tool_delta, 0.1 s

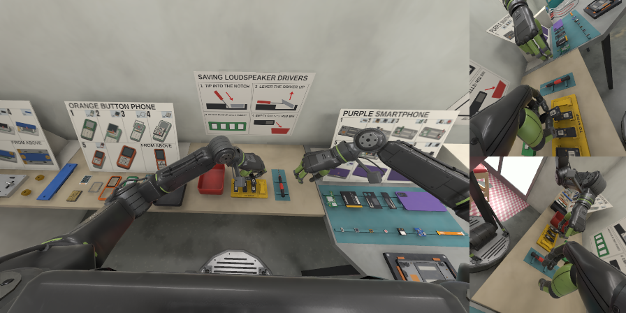R 263 504 290, 0 100 2, -100 0 4, 24, tips 15 27 125, 24 66 125, 6 66 126, -10 40 66, -21 39 60. L 68 536 313, 1 100 0, -95 1 -32, 6, tips 18 -32 107, 18 -61 108, 7 -45 63, -10 -42 56, -22 -41 51. Base. Camera 604, 0 79 62, 100 0 0

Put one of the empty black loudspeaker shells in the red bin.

R500501500500500500500t500500500i500500500m500500500l500500500 L473544500500500486495t500496497i501505497m500500500r499500500l501501501 B500500500
